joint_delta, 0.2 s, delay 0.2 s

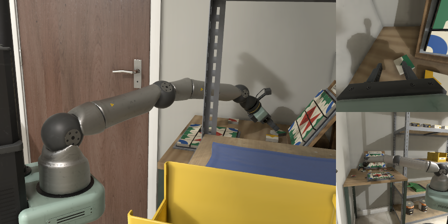R joints -12 76 -48 32 33 32 -150, 933 -57 29, 72 -27 -63, -47 -86 -17, 56. Torso joints 405. Base. Camera -231 -885 443, 56 78 -27, 82 -58 3

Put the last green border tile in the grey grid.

R497477529506500573472500 B500500500
